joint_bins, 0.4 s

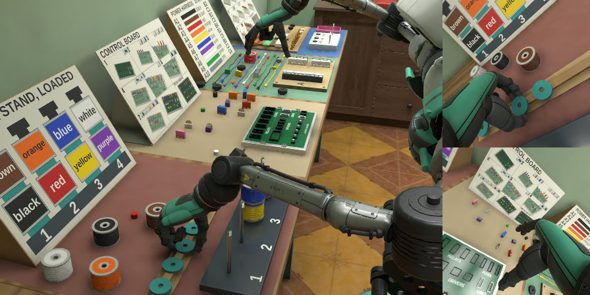R joints 119 71 -80 108 -100 82 -143, 553 -302 1027, -1 0 -100, 100 -1 -1, 96, tips 15 -12 123, 23 106 124, 6 106 125, -10 40 67, -21 39 60. L joints 96 78 -89 107 64 -53 38, 570 358 823, 0 1 -100, -100 -1 0, 35, tips 15 -18 125, 24 -68 126, 6 -69 126, -10 -40 66, -22 -39 59. Torso joints 156. Base. Camera 279 1048 1436, 26 -84 -47, -96 -30 0

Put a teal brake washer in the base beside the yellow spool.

128 128 128 128 128 128 128 255 128 128 128 128 128 128 128 128 128 128 128 128 128 128 128 142 137 146 136 159 108 97 50 129 121 127 127 128 127 128 131 127 128 128 125 129 128 126 128 128 128 128
